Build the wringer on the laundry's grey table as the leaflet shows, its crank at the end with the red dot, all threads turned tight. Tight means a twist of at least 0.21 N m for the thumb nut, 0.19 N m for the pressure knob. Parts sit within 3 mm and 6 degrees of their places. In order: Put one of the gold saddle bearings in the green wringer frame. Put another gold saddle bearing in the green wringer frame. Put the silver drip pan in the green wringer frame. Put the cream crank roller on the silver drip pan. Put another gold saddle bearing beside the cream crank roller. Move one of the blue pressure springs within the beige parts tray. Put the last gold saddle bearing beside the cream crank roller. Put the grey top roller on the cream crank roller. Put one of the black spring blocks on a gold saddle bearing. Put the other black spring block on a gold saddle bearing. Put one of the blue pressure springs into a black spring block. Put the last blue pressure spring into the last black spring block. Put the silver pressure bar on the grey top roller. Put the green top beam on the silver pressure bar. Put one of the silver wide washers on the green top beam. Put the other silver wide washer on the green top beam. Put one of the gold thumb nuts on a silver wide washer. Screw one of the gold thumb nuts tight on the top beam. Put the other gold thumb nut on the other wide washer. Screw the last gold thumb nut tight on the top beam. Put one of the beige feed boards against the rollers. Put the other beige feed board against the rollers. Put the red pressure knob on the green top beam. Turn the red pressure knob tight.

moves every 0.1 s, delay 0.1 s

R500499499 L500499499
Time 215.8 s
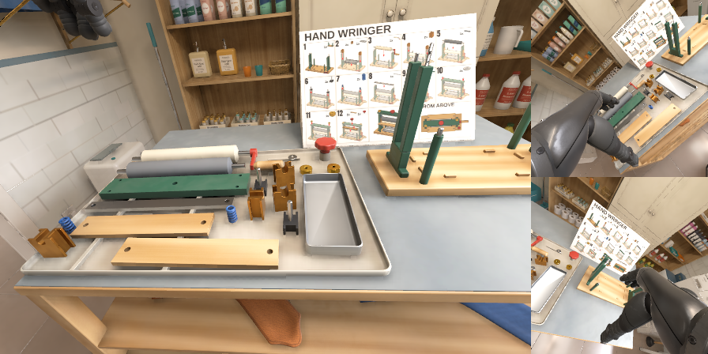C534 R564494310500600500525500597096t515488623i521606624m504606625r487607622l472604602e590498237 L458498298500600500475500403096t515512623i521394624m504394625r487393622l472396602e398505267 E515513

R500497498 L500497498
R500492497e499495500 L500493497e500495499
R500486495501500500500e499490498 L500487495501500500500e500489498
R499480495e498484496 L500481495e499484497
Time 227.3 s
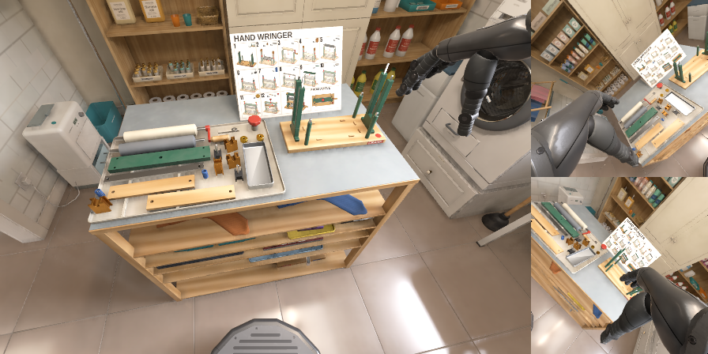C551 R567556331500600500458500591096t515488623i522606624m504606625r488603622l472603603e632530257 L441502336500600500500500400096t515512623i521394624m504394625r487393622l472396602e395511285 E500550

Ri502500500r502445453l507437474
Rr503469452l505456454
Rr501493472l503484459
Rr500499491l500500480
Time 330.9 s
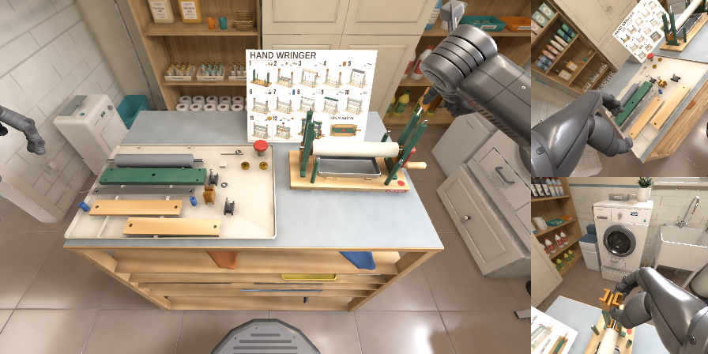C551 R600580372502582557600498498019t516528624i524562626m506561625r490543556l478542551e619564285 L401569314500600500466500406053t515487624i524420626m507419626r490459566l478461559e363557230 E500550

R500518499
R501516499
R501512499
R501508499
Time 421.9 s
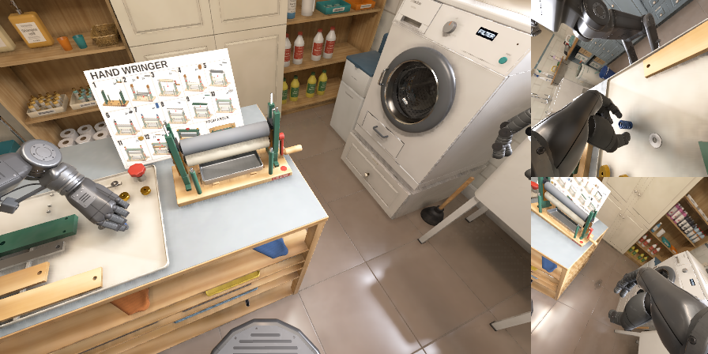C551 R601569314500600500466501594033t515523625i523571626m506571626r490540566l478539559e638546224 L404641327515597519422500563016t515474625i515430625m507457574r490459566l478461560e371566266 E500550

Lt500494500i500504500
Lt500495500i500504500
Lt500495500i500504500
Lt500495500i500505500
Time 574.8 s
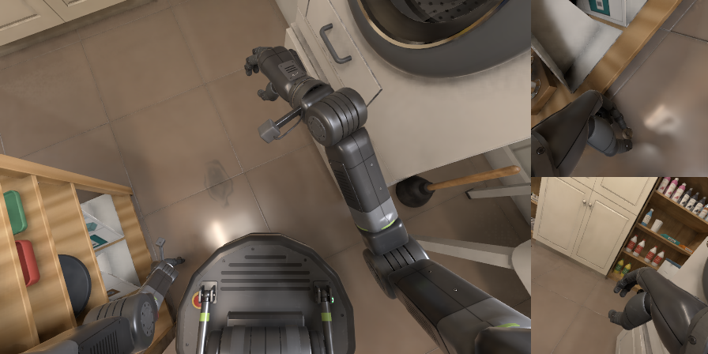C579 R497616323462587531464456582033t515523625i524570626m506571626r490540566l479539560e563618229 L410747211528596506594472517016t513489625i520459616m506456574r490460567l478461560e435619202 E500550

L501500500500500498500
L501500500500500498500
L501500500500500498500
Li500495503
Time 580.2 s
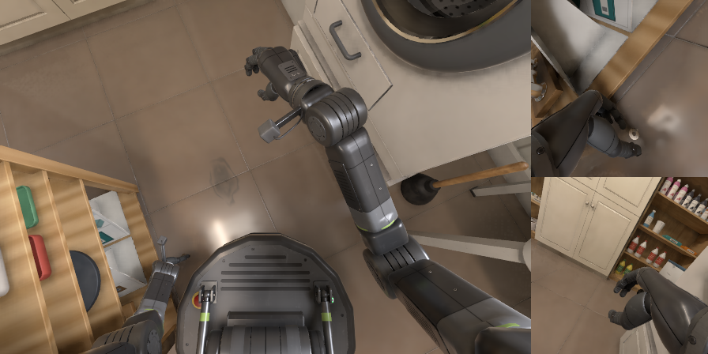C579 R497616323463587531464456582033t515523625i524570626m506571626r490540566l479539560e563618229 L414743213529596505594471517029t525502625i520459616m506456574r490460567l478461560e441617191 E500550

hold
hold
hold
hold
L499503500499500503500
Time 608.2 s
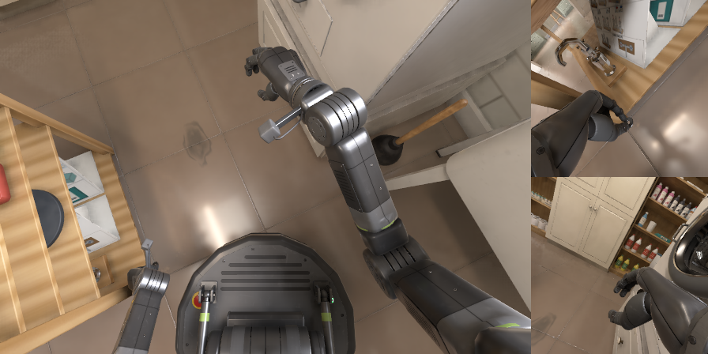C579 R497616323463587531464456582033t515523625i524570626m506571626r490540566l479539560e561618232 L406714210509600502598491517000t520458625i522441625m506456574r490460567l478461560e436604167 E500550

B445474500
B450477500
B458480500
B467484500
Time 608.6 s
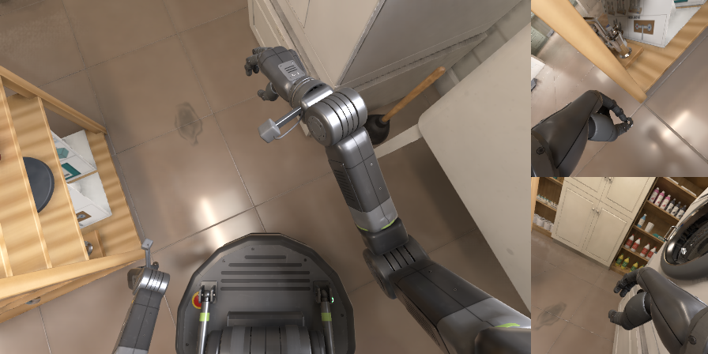C579 R497616323462587531464456582033t515523625i524570626m506571626r490540566l479539560e561618232 L406714210509600502598491517000t520458625i522441625m506456574r490460567l478461560e436604166 E500550

B477489500
B487494499
B493500500
B490507503
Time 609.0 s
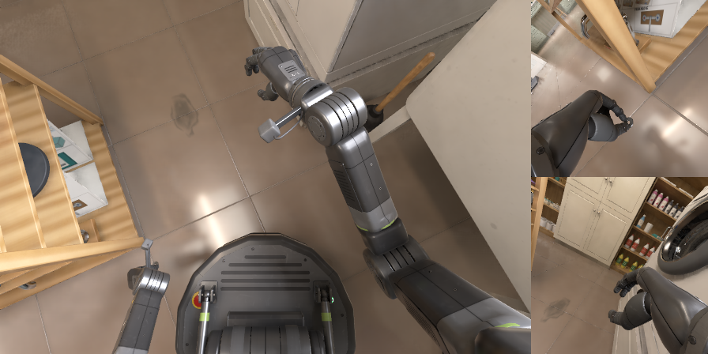C579 R497616323462587531464455582033t515523625i524570626m506571626r490540566l479539560e562618230 L406714211509600502598491517000t520458625i522441625m506456574r490460567l478461560e437605164 E500550

B480514507
B467521510
B457527513
B449532515
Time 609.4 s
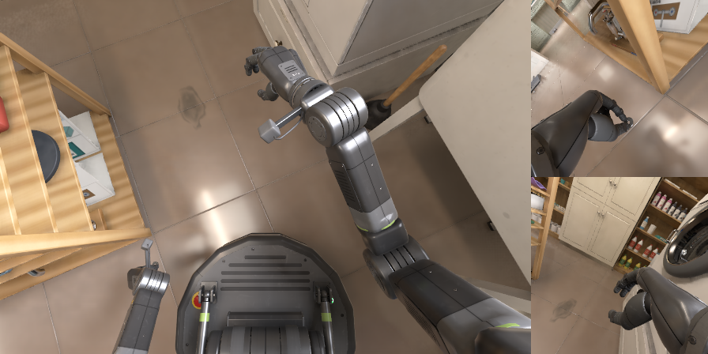C580 R497616322462587531464456582033t515523625i524570626m506571626r490540566l479539560e564617230 L405714210509600502598491517000t520458625i522441625m506456574r490460567l478461560e438604165 E500550

B446535517
B444536517
B445535517
B449533516
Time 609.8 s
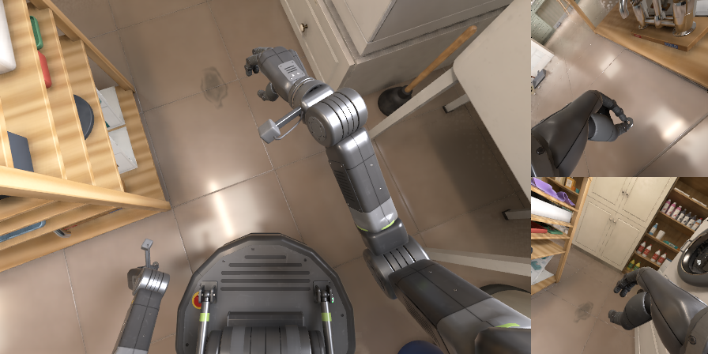C579 R497616323463587531464456582033t515523625i524570626m506571626r490540566l479539560e565618231 L406714210509600502598491517000t520458625i522441625m506456574r490460567l478461560e439604167 E500550

B455529514
B463524511
B473517508
B486509505
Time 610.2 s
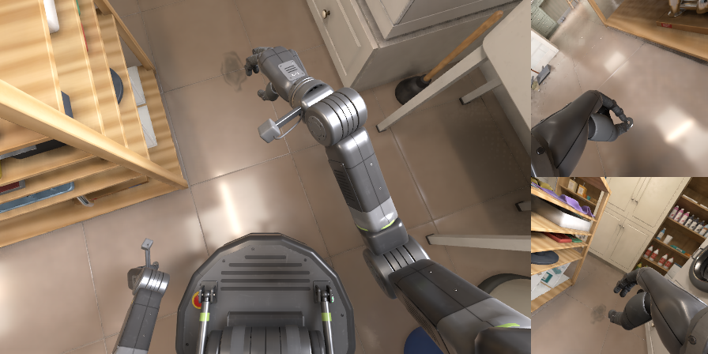C579 R497616323463587531464456582033t515523625i524570626m506571626r490540566l479539560e564618231 L406715211509600502598491517000t520458625i522441625m506456574r490460567l478461560e438605166 E500550

hold
hold
hold
hold
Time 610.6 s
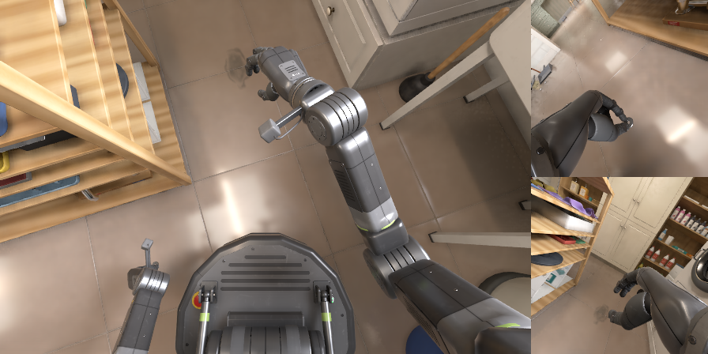C579 R497616323462587531464456582033t515523625i524570626m506571626r490540566l479539560e563618229 L406714210509600502598491517000t520458625i522441625m506456574r490460567l478461560e437604163 E500550

hold
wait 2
R500497500 L500498500
R500494500e501495500 L500495501e505498500
R500489500501500500500e501489499 L500491502501500500500e510495501
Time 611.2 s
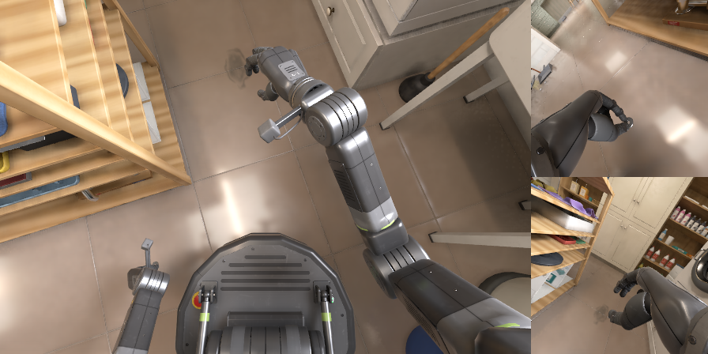C579 R497616323462587531464456582033t515523625i524570626m506571626r490540566l479539560e563617229 L406714210509600502598491517000t520458625i522441625m506456574r490460567l478461560e438604163 E500550

R501484499e502482498 L501487503e513490502
R501481499e502477497 L500484502e511487502
R501478500e503471497 L500480502e510483503
R500476500e503467496 L500477501e510479502
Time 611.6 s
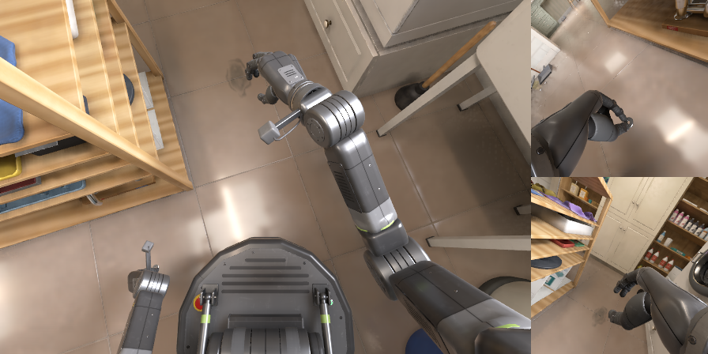C577 R497617327462587532464455582033t515523625i524570626m506571626r490540566l479539560e563619233 L406717215509600503598490517000t520458625i522441625m506456574r490460567l478461560e441608167 E500550

R500473499501500500500e503465496 L501474501501500500500e510477501
R500470499e502465497 L500471501e509476499
R501470499e501466498 L500471500e508476499
R501474500e501467497 L500474499e506477500
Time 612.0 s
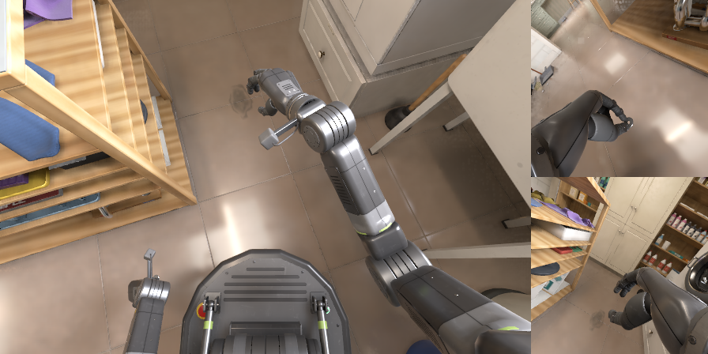C572 R497622337463587532464454581033t515523625i524570626m506571626r490540566l479539560e564619241 L406722226509599504598490517000t520458625i522441625m506456574r490460567l478461560e446614177 E500550

R501478499e501468496 L500477499e505478502
R500477500e501468497 L500477500e504478502
R500476500e501468497 L500476500e504478502
R500475500e501468497 L500475500e503477501
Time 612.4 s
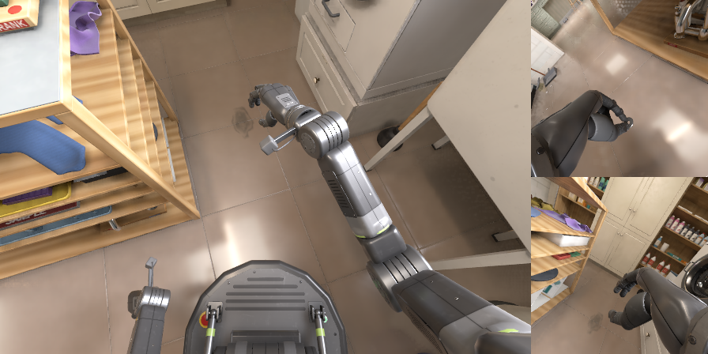C568 R497626344462587532464454581033t515523625i524570626m506571626r490540566l479539560e564621248 L406727233509599504598490517000t520458625i522441625m506456574r490460567l478461560e447619185 E500550

R500477499e501468496 L500477499e502477502
R500477499e501468497 L501477500e502477502
R500477499e501469497 L501476499e503477501
R501476500e500469498 L500476500e503477501
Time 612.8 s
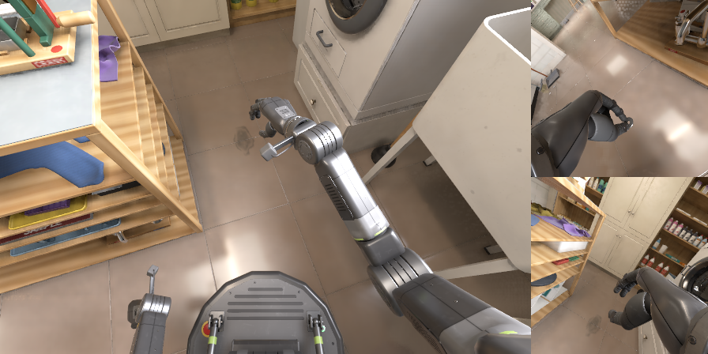C563 R497631353462587532464454581033t515523625i524570626m506571626r490540566l479539560e565621255 L406731242509599504598490517000t520458625i522441625m506456574r490460567l478461560e448623194 E500550

R501477500e500470497 L500477499e502477501
R500478500e500470498 L500478500e501478502
R500477500e500470498 L500476499e502477500
R501477500e500470498 L500476499e502477500
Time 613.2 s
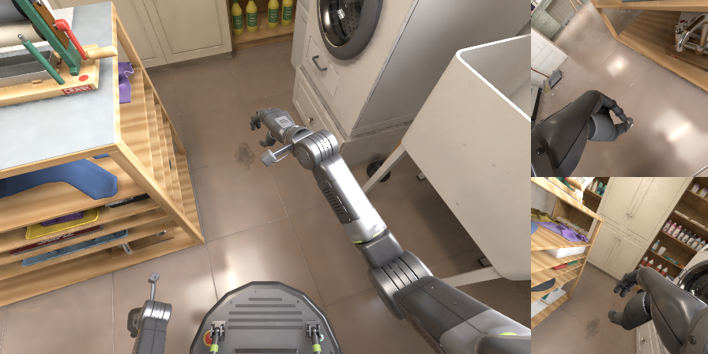C560 R497634359462587532464454581033t515523625i524570626m506571626r490540566l479539560e565622261 L406734248509600504598490517000t520458625i522441625m506456574r490460567l478461560e449627201 E500550

R501478500e500471498 L500476499e501477501
R500478499e500471498 L500478499499500500500e500477502
R500477499e500471498 L500476500e501477501
R500477500e499471499 L500476500e501477501
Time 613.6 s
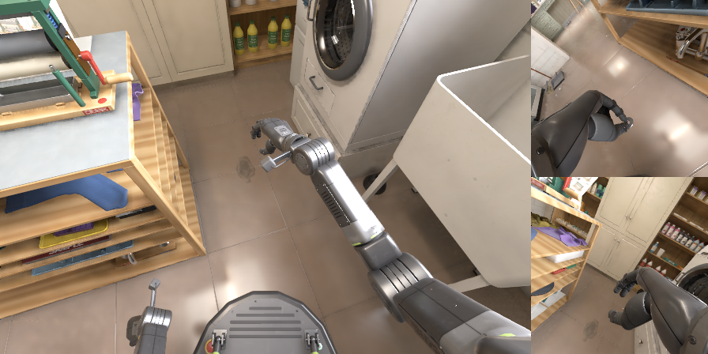C557 R497636366462587532464454581033t515523625i524570626m506571626r490540566l479539560e565622266 L406736254509600504598490517000t520458625i522441625m506456574r490460567l478461560e450629207 E500550

R501477500499500500500e499472499 L500475499e502477499
R500478500e499472499 L500477499e501477500
R500477500e500472499 L501477499e502477500
R500479500e500473499 L501478500e501477501
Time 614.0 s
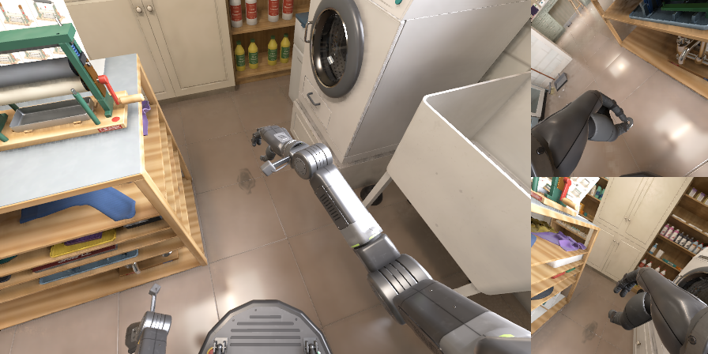C555 R497638371462587532464455582033t515523625i524570626m506571626r490540566l479539560e565620272 L406738259509600503598490518000t520458625i522441625m506456574r490460567l478461560e450630213 E500550

R501478501e500473499 L500477500e501477500
R501478500e499473499 L500476499e501477500
R500477500e499473499 L500476499e501477501
R500478500e499474499 L501478499e501477502
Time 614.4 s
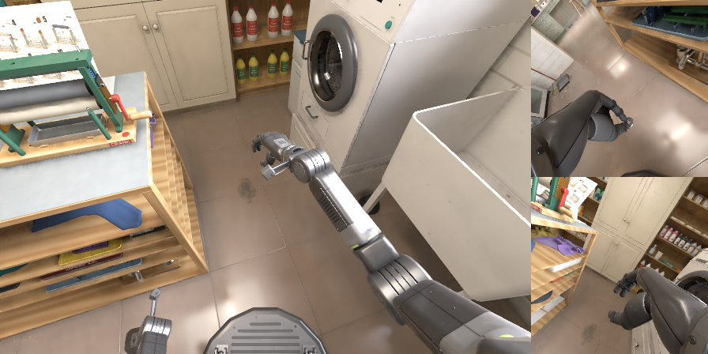C553 R497640375462587532464455582033t515523625i524570626m506571626r490540566l479539560e565621275 L406739263509600503598490517000t520458625i522441625m506456574r490460567l478461560e450632217 E500550

R500478500e499474499 L500477500e501477502
R501479500e500474499 L500477500499500500500e501477501
R500478500e500475499 L500477499e501477501
R501479500499500500500e500475500 L501477499e501477501
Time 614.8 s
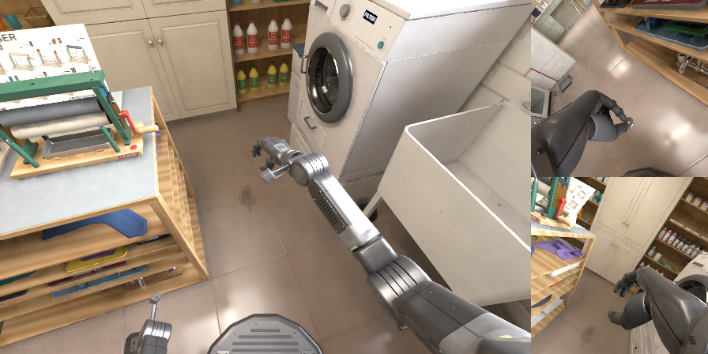C551 R496641378462587532464455582033t515523625i524570626m506571626r490540566l479539560e564620278 L406740266509600503598490518000t520458625i522441625m506456574r490460567l478461560e451632220 E500550

R500478500e499475500 L501477499e501477501
R500478500e499475500 L500477499e501477501
R500479500e499476499 L500478500e501477503
R501482500e500476499 L500481500e499477505
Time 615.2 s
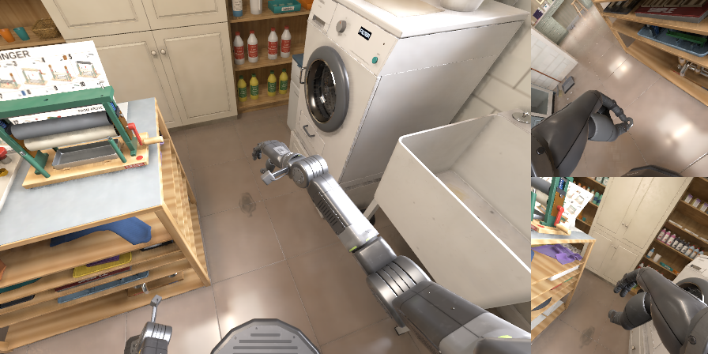C551 R496642380462587531464456582033t515523625i524570626m506571626r490540566l479539560e564620279 L406741267509600502598490518000t520458625i522441625m506456574r490460567l478461560e451633223 E500550

R501486500e500480499 L500485500e499481506
R501489501e500486500 L499489499e500486504
R500493500e500493500 L500492500e502493502
R500496500
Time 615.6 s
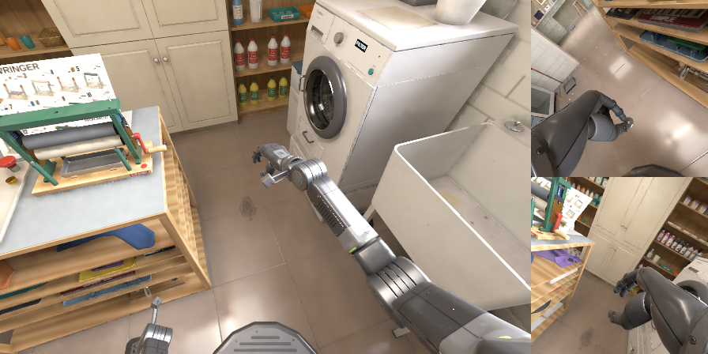C550 R497644381462587531464456582033t515523625i524570626m506571626r490540566l479539560e564620280 L406743268509600502598490518000t520458625i522441625m506456574r490460567l478461560e451633225 E500550

hold
hold
hold
hold
R501501500 L500502500e490503495
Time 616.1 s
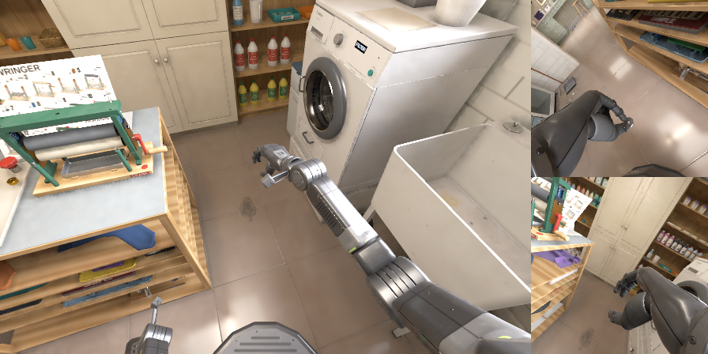C550 R496644381462587531464456582033t515523625i524570626m506571626r490540566l479539560e564620280 L406743268509600502598490518000t520458625i522441625m506456574r490460567l478461560e452633225 E500550

R500505500e500506500 L500505500e481506491
R500510500e500511500 L500509499e478510490
R500512500e499514500 L501512499e487513494
R501514500e500516500 L500514500500500500500e495515498
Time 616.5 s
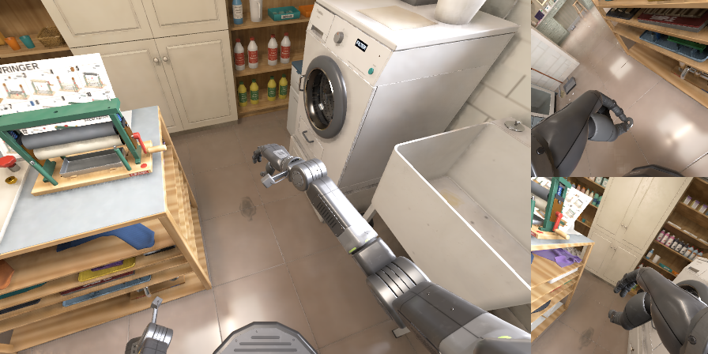C550 R496644380462587531464456582033t515523625i524570626m506571626r490540566l479539560e564620280 L406743267509600502598491518000t520458625i522441625m506456574r490460567l478461560e446633223 E500550

R501513500e500516500 L500513500e500515500
R501512500e500513501 L500511501e500513500
R500508501e500510501 L501508501e500510500
Re500506501 L501505501e500506500
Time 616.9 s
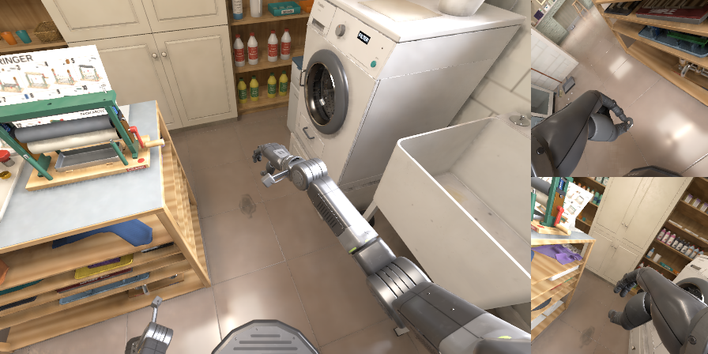C551 R497644380462587531464456582033t515523625i524570626m506571626r490540566l479539560e564620279 L406743267509600502598491518000t520458625i522441625m506456574r490460567l478461560e445633222 E500550

R500500501
hold
L500499500
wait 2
L493484504500503500500e491497486
